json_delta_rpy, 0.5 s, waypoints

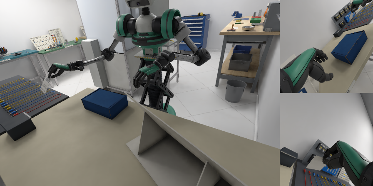R 692 -388 996, 83 -22 -51, 50 -12 86, 0, tips 16 42 123, 18 51 125, 6 45 62, -10 43 56, -22 42 51. L 497 212 953, 36 -22 -91, -79 46 -42, 52, tips 15 -13 124, 21 -80 125, 4 -80 126, -12 -81 121, -27 -83 109. Base. Camera 1079 641 1333, -68 -52 -51, -55 83 -11

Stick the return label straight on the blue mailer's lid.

{"right": {"position": {"x": -19.5, "y": 63.2, "z": 2.3}, "rotation": {"roll": 0.1, "pitch": -0.1, "yaw": 2.6}, "thumb": {"thumb_x": 4.6, "thumb_y": 13.1, "thumb_z": -5.0}, "index": {"index_x": 1.2, "index_y": -15.4, "index_z": -6.5}, "middle": {"middle_x": 0.0, "middle_y": 0.0, "middle_z": -0.1}, "ring": {"ring_x": -0.2, "ring_y": 0.3, "ring_z": -0.3}, "little": {"little_x": 0.6, "little_y": -0.7, "little_z": 0.1}}, "left": {"position": {"x": 45.7, "y": -43.9, "z": -1.4}, "rotation": {"roll": 3.3, "pitch": 4.3, "yaw": -5.0}, "grip": 0.31, "thumb": {"thumb_x": 0.0, "thumb_y": -12.3, "thumb_z": 0.0}, "index": {"index_x": 0.0, "index_y": 12.6, "index_z": 0.0}, "middle": {"middle_x": 0.0, "middle_y": 12.9, "middle_z": -0.2}, "ring": {"ring_x": 0.0, "ring_y": 12.6, "ring_z": 0.0}, "little": {"little_x": 0.0, "little_y": 11.5, "little_z": 0.0}}, "base": {"forward": 0.1, "left": 0.0, "turn_left": 0.0}}
